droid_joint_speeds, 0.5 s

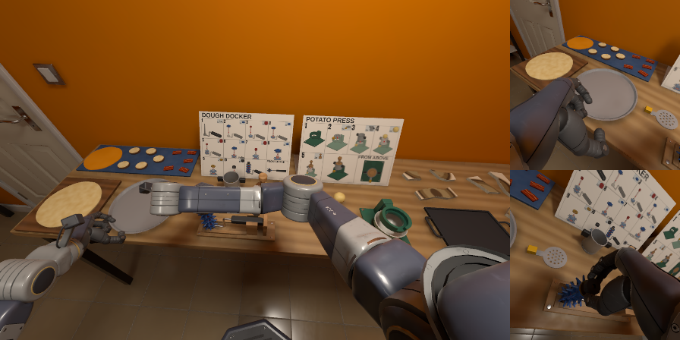R joints -10 66 -78 72 27 -104 105, 501 74 144, 1 0 -100, 86 -52 1, 22, tips 15 28 124, 24 65 126, 6 65 125, -11 43 56, -22 42 51. L joints 104 51 -100 116 41 -48 64, 465 315 170, 37 -49 -79, -81 -59 -1, 29, tips 16 -16 107, 16 -77 107, 6 -44 74, -10 -40 66, -22 -39 60. Torso joints 693. Base. Head -12 46. Camera 112 -14 695, 68 -15 -72, -21 -98 0

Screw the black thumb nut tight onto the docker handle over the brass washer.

[0.00, 0.00, 0.00, 0.00, 0.00, 0.00, 0.00, 0.77, -0.004, -0.026, 0.006, 0.002, 0.015, 0.001, 0.000, 0.009, 0.002, 0.001, -0.002, 0.000, 0.000, 0.001, 0.001, 0.00, 0.00, 0.00, 0.00, 0.00, 0.00, 0.00, 0.69, 0.000, 0.000, 0.000, 0.000, 0.000, 0.000, 0.000, 0.000, 0.000, 0.000, 0.000, 0.000, 0.000, 0.000, 0.000, 0.000, 0.000, 0.000, 0.000, 0.00, 0.00]
